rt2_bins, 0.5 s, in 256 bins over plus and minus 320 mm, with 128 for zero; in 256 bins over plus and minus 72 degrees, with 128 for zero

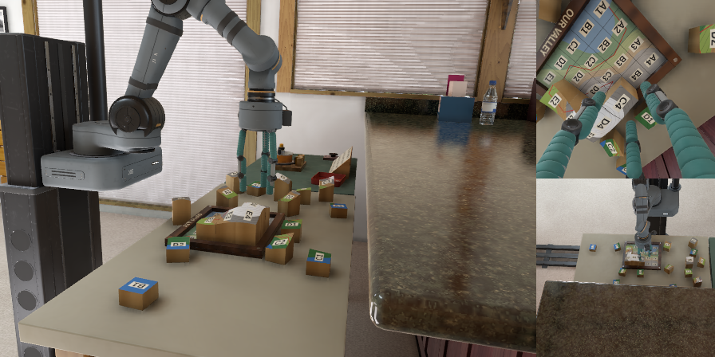R 502 -30 120, 1 0 -100, 7 100 0, 60. Base. Camera 726 -951 361, -21 95 -23, 97 22 4

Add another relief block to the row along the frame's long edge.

0 105 127 129 128 128 50 123 128 128 128
